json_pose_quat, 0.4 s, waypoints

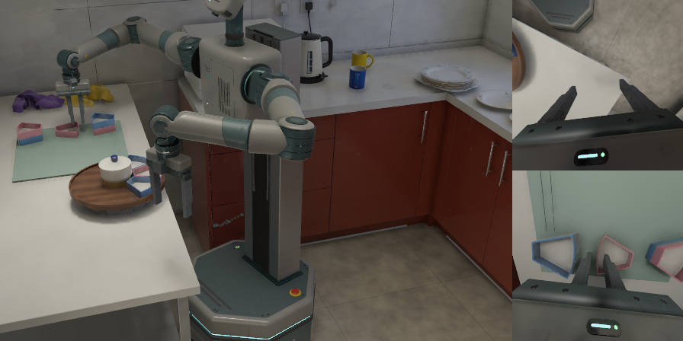R 416 -611 63, 0 0 -100, 91 -41 0, 28. L 544 371 180, 0 0 -100, -26 97 0, 104. Base. Camera 1265 1701 1104, -53 -70 -48, -79 61 0
{"right": {"position": [0.416, -0.611, 0.063], "rotation": [0.000, 0.839, 0.544, 0.001], "gripper": 0.028}, "left": {"position": [0.544, 0.371, 0.180], "rotation": [0.000, 0.130, -0.992, -0.001], "gripper": 0.104}, "base": [0.000, 0.000, 0.000]}

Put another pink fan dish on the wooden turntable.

{"right": {"position": [0.415, -0.611, 0.045], "rotation": [-0.005, 0.842, 0.540, -0.001]}}
